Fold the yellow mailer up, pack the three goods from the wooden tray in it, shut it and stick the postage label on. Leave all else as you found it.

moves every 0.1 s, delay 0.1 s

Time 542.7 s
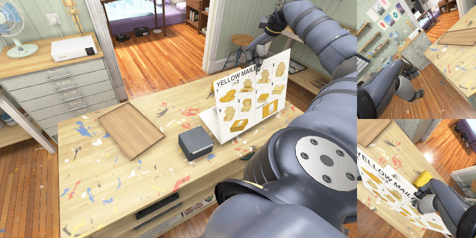C547 R568595410527591470440541569000t515541624i522553626m504552625r488550621l473550609e593555336 L382601250492598519538521410040t515481624i521426625m504425625r488425622l473423609e398553139 E453547

E414477
hold
hold
hold
hold
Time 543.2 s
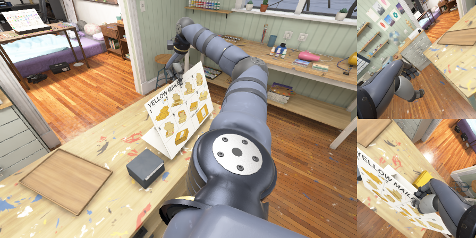C542 R500597421536591481419541543000t515541624i522553626m504552625r488550621l473550609e550557360 L383603206486598515568521429040t515481624i521426625m504425625r488425622l473423609e437555107 E432541

hold
hold
hold
R504505493500502500500
R507511487500504500500
R508515488
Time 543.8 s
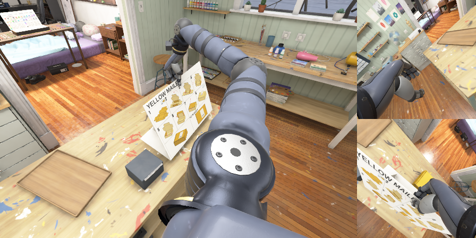C541 R500598420536591481419541543000t515541624i522553626m504552625r488550621l473550609e551557360 L383603205486598515568521429040t515481624i521426625m504425625r488425622l473423609e438555106 E432541

R505516493
R500515499
R495513503
R492511505
R491510506m501495498r501492496
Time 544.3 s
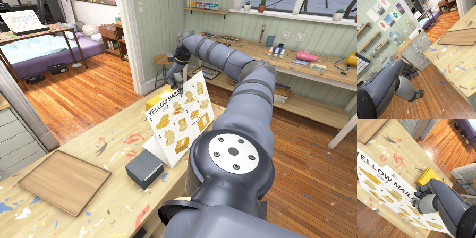C541 R501606417535591480420540545000t515541624i522553625m504553625r488550622l473550609e554558358 L383602205486598515568521429040t515481624i521426625m504425625r488425622l473423609e437555106 E432541

R491509507500501500500
R490508507
R491508507
R491508507
R495505504
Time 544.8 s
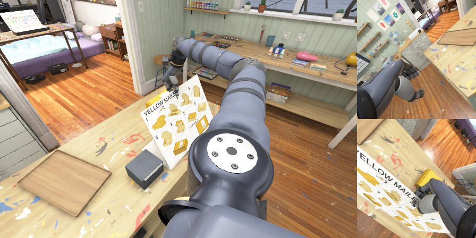C541 R496611421535591479421541545000t515541624i522553625m504553625r487551622l473551609e548557361 L383603205486598515568521429040t515481624i521426625m504425625r488425622l473423609e438555106 E432541

Rt502540476m500496499l501498499
hold
hold
hold
hold
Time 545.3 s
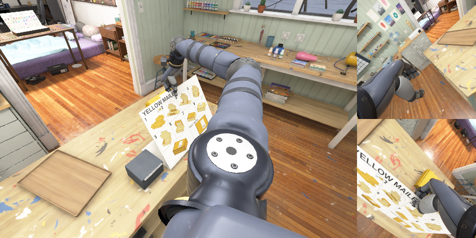C541 R495612422535591479421541546000t515541624i522552625m504552625r487550622l473551609e546558362 L383603205486598515568521429040t515481624i521426625m504425625r488425622l473423609e437555107 E432541

R499503502
Rt501532484i498482492m500497499r502493497
Rt500511496i499494498m500499500r501498499l501500500
Rt500499500i501501500m500501500r500501500l500501500
R500503501t500498500i501502500m500502500r499502500l500502500
Rt500498500i501504500m500504500r499504500l499504500
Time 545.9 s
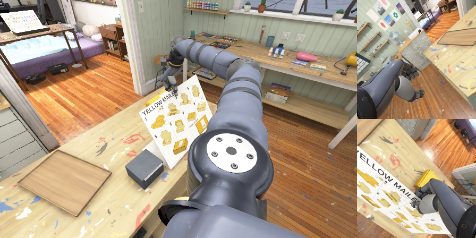C541 R495612423535591479421541546000t515538625i521552625m504552626r487550622l473551609e546558362 L383603205486598515568521429040t515481624i521426625m504425625r488425622l473423609e437555107 E432541

Rt500498499i500505500m500505500r500505500l500505500
Rt500496499i500507500m500508500r501509500l501507500
Rt500496499r501509500l500508500
Rl500508501
Rt500499500
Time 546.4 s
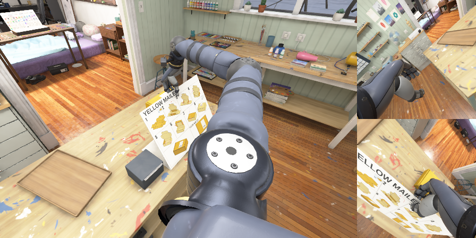C541 R495612422535591480421541546014t515532624i521560625m504561625r487560622l473559609e547558361 L383603205486598515568521429040t515481624i521426625m504425625r488425622l473423609e438555107 E432541

Rt500499500i500503500m500503500r500503500l500505500
Rl500503500
Rt500497500i500505500m500504500r500504500l500505500
R500499500
hold
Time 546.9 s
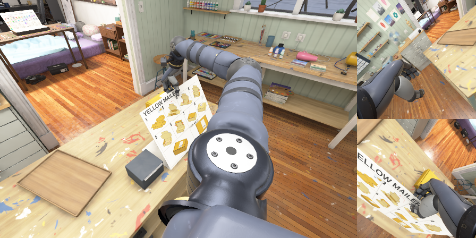C541 R495612422535591480421541546020t515529624i521564625m504565625r487565622l473567609e547558361 L383603205486598515568521429040t515481624i521426625m504425625r488425622l473423609e438555107 E432541

hold
Rt500497501i499503500m500503500r500503500l500503500
hold
Ri500502500l500502500
R500499500
R499498500t500497500i500503500m500503500r500503500l500502500
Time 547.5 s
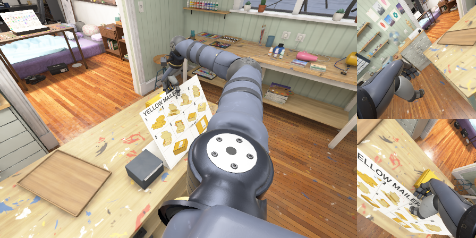C541 R495612422535591480421541546029t515525625i521569625m504569626r487570622l473572609e547558361 L383603205486598515568521429040t515481624i521426625m504425625r488425622l473423609e438555107 E432541

R497491502
R494483505l500502500
R492477506t501496500i500503500m500503500r500503500l500504500
R493474505
R495468503t500495500i500504500m500504500r500504500l500505500
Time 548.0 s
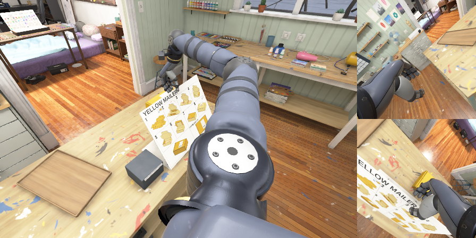C541 R493606424535591480421540546036t515522625i521572625m504572626r487573622l473575609e543557362 L383603205486598515568521429040t515481624i521426625m504425625r488425622l473423609e438555107 E432541

R498465502i500503500m500503500
R500476500
R500491500
hold
hold
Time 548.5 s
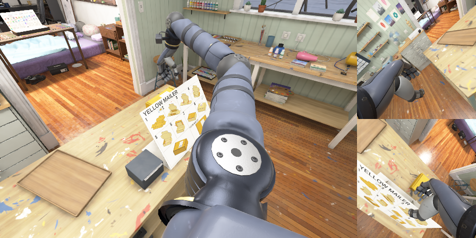C541 R491593425535591480421540546045t515517625i521576625m504577626r487577622l472579609e539556364 L383603205486598515568521429040t515481624i521426625m504425625r488425622l473423609e438555107 E432541

hold
R500500499
R491499492t500498500i500502500m500502500r500502500l500502500
R474498479501499502500
R462497470502499504500t500496500i500504500m500504500r500504500l500504500
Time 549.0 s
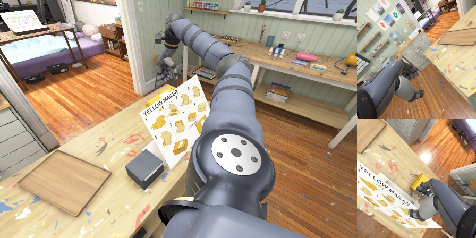C541 R490593424535591480421541546046t515516625i521577625m504577626r487577622l472580609e539556364 L383603205486598515568521429040t515481624i521426625m504425625r488425622l473423609e437555106 E432541

R459497467502499504500
R458497467502499504500t500496500i500504500m500504500r500504500l500504500
R458497467502499504500
R459498467501499504500t500496500i500504500m500504500r500504500l500503500
R459498467501499503500
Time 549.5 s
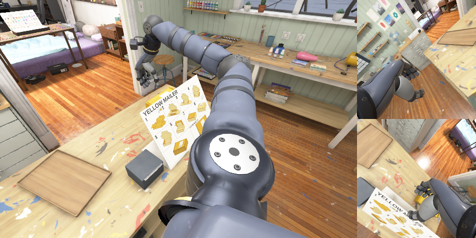C541 R468591407529594484417533545056t515511625i521582625m504582626r487583622l472586609e539556364 L383603205486598515568521429040t515481624i521426625m504425625r488425622l473423609e438555107 E432541

R458500468502500503500t500496500i500504500m500504500r500505500l501501500
R459503468502500504500i500503500r500503500l500502500e484497503
R459508468501499504500t500495500i500505500m500505500r500505500l500505499e484496503 Le501497500
R460513469501499504500l500504499
R461517470502499504500t500495500i500505500m500505500r500505500l500504498
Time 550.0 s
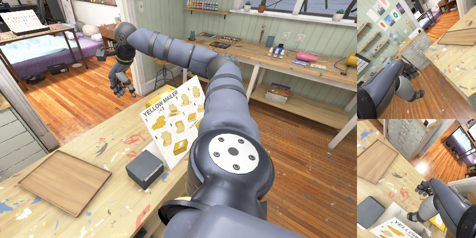C541 R446594389523596487415527545066t515506625i521588625m504587626r487588622l472590609e531556365 L383603205486598515568521429040t515481624i521426625m504425625r488425622l473423609e438555107 E432541

R462519471502499504500
R462521471502499504500t500495500i500505500m500505500r500505500l500505498
R462522471502499504500i500503500
R462522471501499504500t500495500i500505500m500505500r500505500l499507497e472502500 Le501500500
R463522471501499504500i500503500
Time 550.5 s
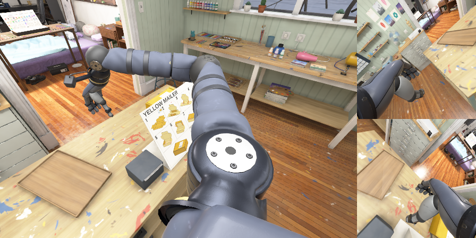C541 R425604373517598491412519544080t514499625i521595625m504594626r487595622l473595607e518558366 L383603205486598515568521429040t515481624i521426625m504425625r488425622l473423609e438555107 E432541

R463521472502499504500t501495500i500504500m500505500r500504500l500504498
R463523471502499503500
R463524472502499503500t500496499i500504500m501504499r500504500l500504498
R464527473502500504500
R466530474502500504500m500501500e466510491
